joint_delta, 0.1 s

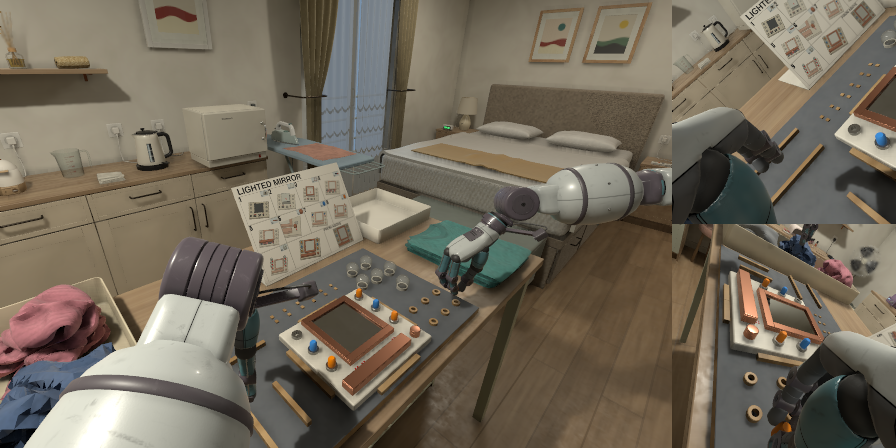R joints 86 79 -78 122 95 -41 -26, 561 -281 82, 4 6 -100, 49 87 7, 4, tips 22 45 153, 34 71 155, 8 69 154. L joints 61 61 -32 123 58 -77 27, 647 277 172, 0 0 -100, -94 34 0, 119, tips 21 12 152, 30 -128 154, 6 -128 154. Torso joints 477. Base. Camera 259 440 599, 65 -62 -44, -68 -73 2

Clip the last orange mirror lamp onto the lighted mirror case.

R538448483499452483577496t501513496i499493498m500493497 L501499500499500500499499t501500500i500500500 B500500500
